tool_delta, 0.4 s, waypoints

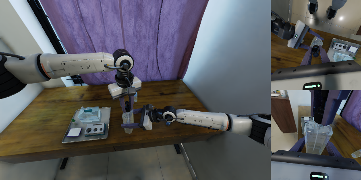R -57 500 289, -85 50 18, 21 1 98, 78. L -41 384 285, 0 100 0, -88 0 -48, 31. Base. Head -6 42. Camera 607, 0 67 74, 100 0 0

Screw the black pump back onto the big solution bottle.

R500500500500500499494 L499499501499500595469 B500500500
